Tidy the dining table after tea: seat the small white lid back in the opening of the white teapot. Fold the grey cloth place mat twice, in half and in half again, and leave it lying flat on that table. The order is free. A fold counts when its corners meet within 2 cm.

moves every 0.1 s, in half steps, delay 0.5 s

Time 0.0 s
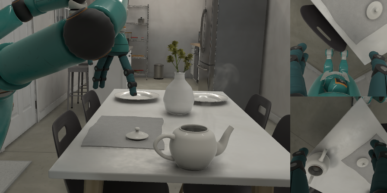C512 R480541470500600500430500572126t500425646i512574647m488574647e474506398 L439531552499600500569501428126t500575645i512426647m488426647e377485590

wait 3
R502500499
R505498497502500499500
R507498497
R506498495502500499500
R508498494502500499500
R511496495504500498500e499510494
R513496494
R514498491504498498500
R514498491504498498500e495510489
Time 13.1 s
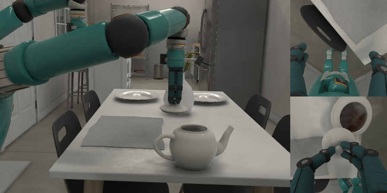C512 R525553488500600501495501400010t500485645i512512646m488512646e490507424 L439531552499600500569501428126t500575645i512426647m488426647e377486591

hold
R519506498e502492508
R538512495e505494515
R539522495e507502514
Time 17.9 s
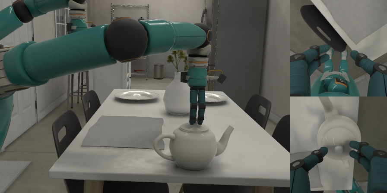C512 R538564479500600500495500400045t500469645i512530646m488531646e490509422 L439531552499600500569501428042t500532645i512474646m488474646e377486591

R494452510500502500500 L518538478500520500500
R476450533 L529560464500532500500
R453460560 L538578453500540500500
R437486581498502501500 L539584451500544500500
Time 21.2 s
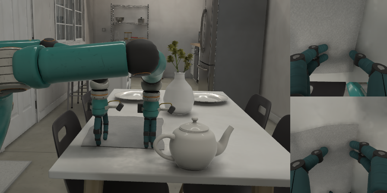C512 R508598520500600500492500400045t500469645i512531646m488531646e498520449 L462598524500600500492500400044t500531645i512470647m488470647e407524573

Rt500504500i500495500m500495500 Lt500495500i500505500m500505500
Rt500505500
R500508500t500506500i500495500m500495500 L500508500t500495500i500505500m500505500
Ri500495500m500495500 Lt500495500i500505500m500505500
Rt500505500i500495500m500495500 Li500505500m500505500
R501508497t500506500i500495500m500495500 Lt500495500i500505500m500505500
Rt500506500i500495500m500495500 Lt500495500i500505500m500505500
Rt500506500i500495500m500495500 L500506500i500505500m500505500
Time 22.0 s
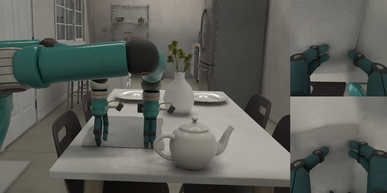C512 R508597520500600499492499400040t500471646i512528647m488529647e498520449 L462598524500600500492500400039t500528645i512472647m488472647e408524573

Rt500506499i500495500m500495500 Lt500495500i500505500m500505500
Rt500506499i500495500m500495500 Lt500495500i500506500m500505500
Rt500506500i500495500m500495500 L499508503t500495500i500506500m500505500
Rt500505500i500495500m500495500 Lt500495500i500506500m500505500
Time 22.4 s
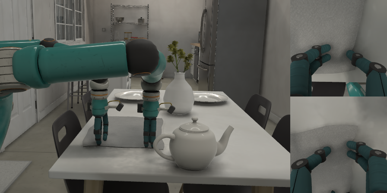C512 R508597520500600500492500400032t500476646i512524647m488525646e498520449 L462598524500600500492500400031t500524645i512476647m488476647e408524573

Rt500505500i500495500m500495500 Lt500495500i500506500m500505500
Rt500506500i500495500m500495500 Lt500495500i500506500m500505500
Rt500506500i500495500m500495500 Lt500495500i500506500m500505500
Rt500506500i500495500m500495500 Lt500495500i500506500m500505500
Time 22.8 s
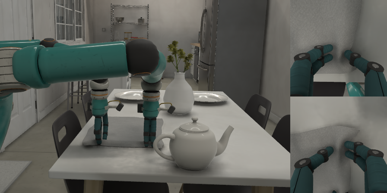C512 R508597520500600500492500400021t500481646i512519646m488520646e498520449 L462598524500600500492500400022t500520645i512481647m488481647e408524573

Rt500506499i500495500m500495500 Lt500495500i500506499m500505500
Rt500506499i500495500m500495500 L500508500t500495500i500507499m500505500
Rt500506500i500495500m500495500 Lt500495500m500506500
Rt500501500i500495500m500495500 Lt500501500i500506500m500506500
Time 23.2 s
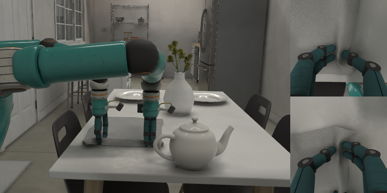C512 R508597520500600500492500400012t500486646i512514646m488516646e498520449 L462598524501600500492500400012t500515645i512486647m488486647e407524573

Ri500497500m500494500 L498508501t500501499i500506499m500507499
Ri500499499m500494499 L498508501t500500499i500507499m500502499
Rm500493499 Lt500495498i500503498m500504498
Rt500506498i500496499m500497499 Lt500491497i500505497m500506497
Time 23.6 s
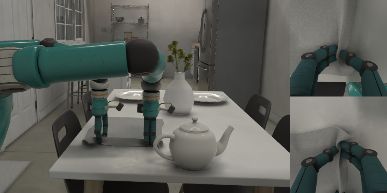C512 R507597520500600500492500400002t500492646i512510647m488511647e498520449 L462598524501600499492500400003t500511646i512491647m488491647e407524573

R502508499t500509497i500493498m500495498 Lt500488496i500507496m500508496
Rt500512495i500491497m500493497
Rt500511495
hold
hold
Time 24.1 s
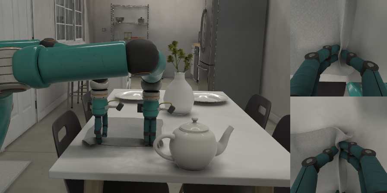C512 R507597520500600500492500400000t500491646i512509647m488508647e498520449 L462598524501600500492500400001t500512646i512495647m488493647e407524573

R500484500 L499484503
R501458502 L499458503
R502432504 L501432502
R501420502 L500418500
R501416502 L501416502
R501416502 L501416502
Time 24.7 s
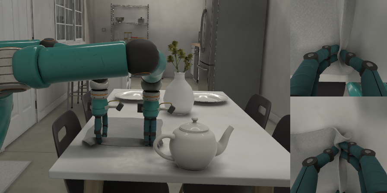C512 R507597520500600500492500400000t500492646i512508647m488508647e498520449 L462598524500600499492499400000t500511646i512494647m488493647e407524573

R500416504 L501416502
R500418504 L501416502
R499424503500502500500 L501424502
R501432502 L501432502
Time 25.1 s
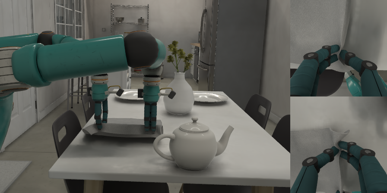C512 R508582520500600500492500400000t500492646i512508647m488508647e497515447 L462583524500600500492500400000t500510646i512494647m488493647e406517573

R501446502 L501446502m500508497
R499460503e494482507 L501460502
R499478503e495486504 L500478500
hold
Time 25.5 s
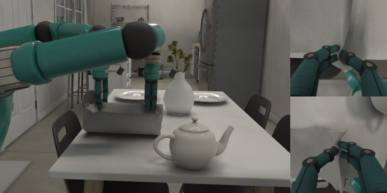C512 R507564521500600500492500400000t500492646i512508647m488508647e496510447 L462565525500600500492500400000t500510646i512494647m488493647e405507573

R500500500
hold
hold
hold
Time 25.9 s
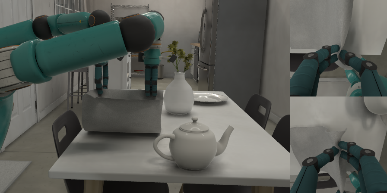C512 R507553521500600500491500400000t500493646i512508647m488508647e495506448 L463554525500600500492500400000t500510646i512494647m488493647e404502571

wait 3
R502514523 L502514523
R503528549 L503530549
R505542571499498498500 L503542572
R505548580 L503548581
R504552582 L504552582
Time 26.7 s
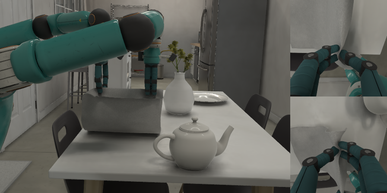C512 R507553521500600500491500400000t500493646i512508647m488508647e494505449 L463554525500600500492500400000t500510646i512494647m488493647e404501571

R504556584 L504554582502498499500e478526542
R504558584 L504558582e480524536
R505560580502498499500 L505560580
R505566571 L504566573
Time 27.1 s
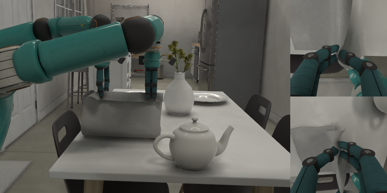C512 R508558531500600500492500400000t500493646i512508647m488508647e495507458 L463559534500600500492500400000t500510646i512494647m488493647e401505577

R505570562 L503570563
R503568547 L502566546500498500500
R502560532 L502560532
R503548521 L501548521
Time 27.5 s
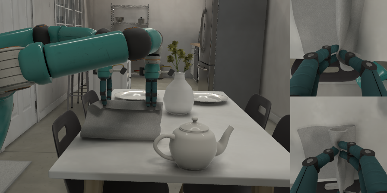C512 R509570549500600499492499400000t500493646i512508647m488508647e493513476 L464571552500600500493500400000t500510646i512494647m488494647e397511586

R502536513 L502536513
R501518506 L501518506
hold
R500500500 L500500500
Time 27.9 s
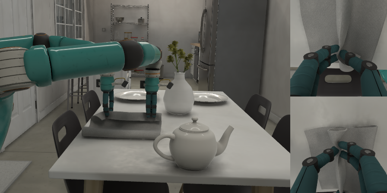C512 R509585562500600500493499400000t500493646i512508647m488508647e488523491 L464586565500600500494500400000t500510646i512494647m488494647e394520591

hold
Rm500493497
Rt500502497i500500498m500500498 Lt500498498i500500499m500500499
Rt500487500i500513500m500513500 Lt500511500i500486500m500486500
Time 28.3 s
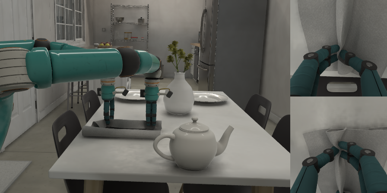C512 R509593566500600500493500400000t500493646i512508647m488508647e485527495 L465594569500600500494500400000t500510646i512494647m488494647e394524592

Rt500478500i500520500m500520500 Lt500520500i500477500m500481500
Rt500476500i500522500m500521500 Lt500521500i500479500m500479500
Rt500485500i500514500m500514500 Lt500513500i500485500m500485500
hold
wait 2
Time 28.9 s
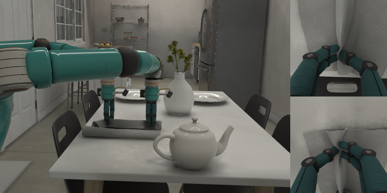C512 R509593566500600500493500400002t500491645i512510646m488510646e485527495 L465594569500600500494500400003t500512645i512492647m488491647e394524592

R501500506 L500500504
R502500513 L499500512
R500498520 L500498520
R500494522 L502494523
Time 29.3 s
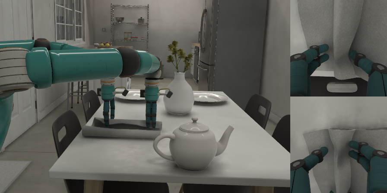C512 R510593566500600500493500400044t500468646i512530646m488530647e485527495 L465594569500600500494500400043t500531646i512471647m488471647e394524592

R501492526504500498500 L501492526
R501490530506500495500 L501490530
R501476535511498490500 L502478532
R501456535516496488500 L503462534
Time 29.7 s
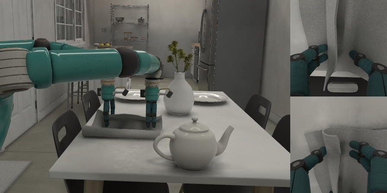C512 R510593567500600500493500400045t500468646i512530646m488530647e484528497 L465594570500600500494500400045t500531646i512469647m488470647e394524592

R501428526511476490500 L503438530502500499500
R495410518502454495500 L499422521504500498500
R469426504496442497500 L484422512503500496500
R439456489494438501500 L466432507503500496500
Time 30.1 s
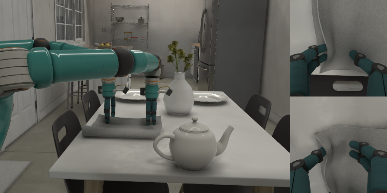C512 R510592572501600502493502400045t500468646i512530646m488531647e480528502 L465592576500600500494500400045t500531646i512469647m488469647e393524593

R416488476494438501500 L442452508504500498500
R399508473493438499500e524486462 L421472511504500498500
R394518473493438499500e518490472 L411486513504500498500e420478547
R395518474494438501500e509494482 L411490513503500496500e418480541
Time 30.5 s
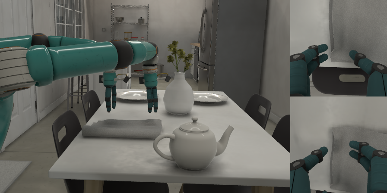C512 R510577579507599510512510401045t500468646i512530646m488531647e480521503 L465580582501600501494501400045t500531646i512469647m488469647e391518594

R399518475492438502500 L412490511503500496500e415482536
R404518475492438502500 L415490512504500498500
R412520478494438501500 L417490513504500498500
R424526480494440501500 L421490511503500496500
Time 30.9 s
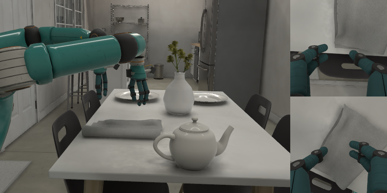C512 R493573575503600508555505417045t500468646i512530646m488531647e484516495 L453569584503600504494504400045t500531646i512469647m488469647e379511601

R450540488494448501500 L429492509503500496500
R478552495494456501500 L440494509504500498500
R495554498496472500500 L454496506
R500544500498486501500 L464496504
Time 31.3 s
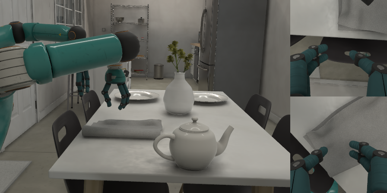C512 R471576569501600505587501451045t500468646i512530646m488531647e485515493 L434566586506600507494507400045t500531646i512469647m488469647e361507609

R500524500 L479498503500500500500
hold
hold
R502500499500500500500
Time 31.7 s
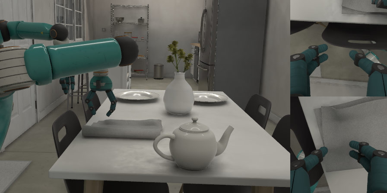C512 R459585566500600500599500489045t500468646i512530646m488531647e484520496 L419565589510599510494510401045t500531646i512469647m488469647e344506613

R502502499
R502510499
R502518499
R502524499503498501500
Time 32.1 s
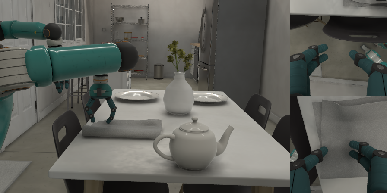C512 R459591566500600500600500496045t500468646i512530646m488531647e484523497 L413564589510599510494511401045t500531646i512469647m488469647e339506613

R500526500
R500524500500500500500
R500518500
R500512500
